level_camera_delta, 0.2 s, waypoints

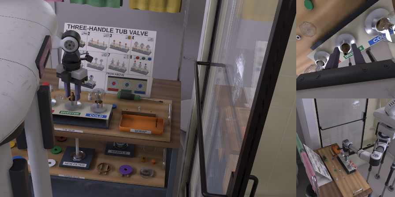R -241 742 1214, -1 100 -1, 89 0 -46, 34. Base. Camera 1700, 3 52 85, 100 -7 0

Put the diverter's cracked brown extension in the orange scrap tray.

R500500500500500500478 B500500500
